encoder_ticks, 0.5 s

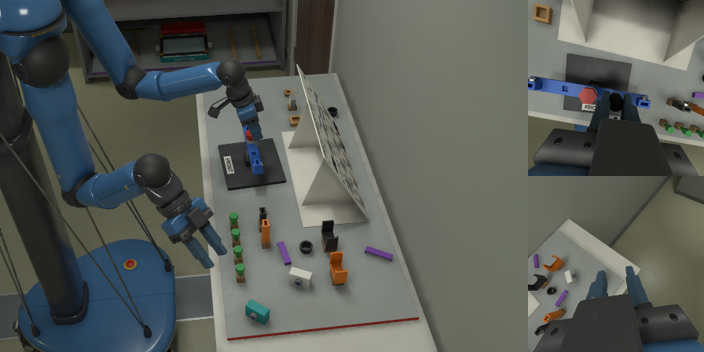R joints 41 -3 137 -1 -91 1, 390 -504 299, 50 -46 -73, -68 -73 0, 33. L joints -25 17 98 -8 -99 25, 543 23 187, 30 1 -95, 4 -100 0, 22. Torso joints 751. Base. Camera 387 -1350 1348, 9 71 -70, 99 -12 0
2517,2008,3610,2031,1014,2061,33,1760,2236,3168,1960,916,2338,22,751,0,0,2048

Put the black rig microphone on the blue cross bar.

2519,2008,3611,2033,1014,2060,33,1745,2217,3152,1955,950,2358,12,751,0,0,2048
